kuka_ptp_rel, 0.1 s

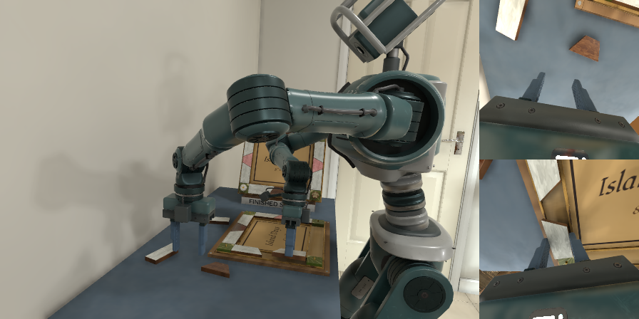R joints 64 6 -102 113 -123 77 110, 241 86 38, 0 19 -98, 0 -98 -19, 39. L joints 96 48 -118 99 -90 66 -40, 461 253 85, 0 0 -100, -100 0 0, 54. Torso joints 429. Base. Camera 170 929 430, 25 -95 -18, -97 -26 4

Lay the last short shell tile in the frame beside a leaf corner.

R: PTP_REL {A1 -0.22, A2 0.23, A3 -0.25, A4 0.04, A5 -0.34, A6 -0.21, A7 -0.03}
R: GRIP(29.9)
